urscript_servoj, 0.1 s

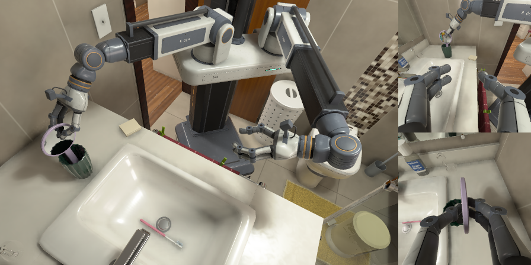R joints 66 96 67 15 -53 70, 365 -743 1070, 47 -53 -70, -76 -64 -2, 1, tips 0 -10 145, 12 9 147, -12 9 146. L joints -20 93 273 70 -107 -8, 561 -250 1147, -57 -75 -34, -77 63 -8, 50, tips 0 34 145, 12 -33 146, -12 -33 147. Torso joints 684. Camera 868 -515 1662, -55 24 -80, 29 95 9
servoj([1.1457, 1.6727, 0.067, 0.2641, -0.9222, 1.2265]) # right
rq_move(252) # right
set_thumb([0.000, -0.010, 0.145]) # right
set_index([0.012, 0.009, 0.147]) # right
set_middle([-0.012, 0.009, 0.146]) # right
servoj([-0.3495, 1.6238, 0.273, 1.2258, -1.8752, -0.1449]) # left
rq_move(154) # left
set_thumb([0.000, 0.034, 0.145]) # left
set_index([0.012, -0.033, 0.146]) # left
set_middle([-0.012, -0.033, 0.147]) # left
set_torso([0.684])

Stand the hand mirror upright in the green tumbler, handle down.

servoj([1.1457, 1.6626, 0.066, 0.2657, -0.9117, 1.2232]) # right
rq_move(255) # right
set_thumb([0.000, 0.020, 0.126]) # right
set_index([0.012, -0.017, 0.132]) # right
set_middle([-0.012, -0.016, 0.132]) # right
set_index([0.012, -0.032, 0.146]) # left
set_middle([-0.012, -0.033, 0.146]) # left
